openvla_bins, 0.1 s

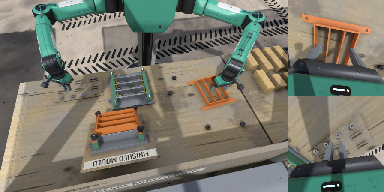R -439 -43 1013, -1 54 84, -96 -24 14, 16. L 448 -36 1061, -2 54 84, -95 25 -17, 81. Base. Camera 953, 1 -54 -84

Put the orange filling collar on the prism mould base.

128 128 128 128 128 128 38 127 127 129 127 129 129 187 128 128 128
